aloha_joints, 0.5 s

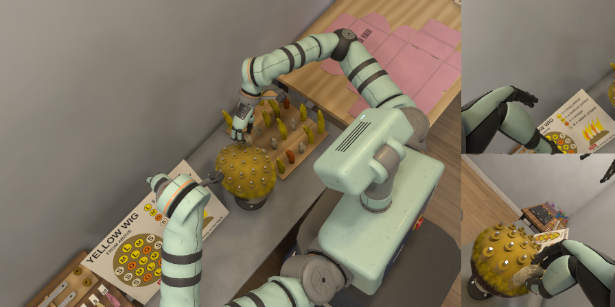R joints 94 51 -55 102 134 -82 10, 455 -8 330, -7 3 -100, 6 100 3, 17, tips 12 26 104, 20 58 105, 4 55 105. L joints 131 92 -66 108 146 -124 92, 419 275 540, 0 0 -100, -100 0 0, 81, tips 13 10 103, 18 -89 104, 3 -90 105. Torso joints 190. Base. Camera 93 340 1302, 34 -26 -91, -78 -61 -12
[2.294, 1.608, -1.146, 1.890, 2.555, -2.171, 1.608, 1.00, 0.013, 0.010, 0.103, 0.018, -0.089, 0.104, 0.003, -0.090, 0.105, 1.646, 0.891, -0.957, 1.781, 2.331, -1.432, 0.175, 0.21, 0.012, 0.026, 0.104, 0.020, 0.058, 0.105, 0.004, 0.055, 0.105, 0.190, 0.000, 0.000, 0.000]

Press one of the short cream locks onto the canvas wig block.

[2.295, 1.608, -1.146, 1.891, 2.556, -2.171, 1.608, 1.00, 0.013, 0.010, 0.103, 0.018, -0.089, 0.104, 0.003, -0.090, 0.105, 1.688, 0.891, -0.951, 1.755, 2.374, -1.462, 0.190, 0.25, 0.012, 0.024, 0.104, 0.020, 0.059, 0.105, 0.004, 0.056, 0.105, 0.190, 0.000, 0.000, 0.000]
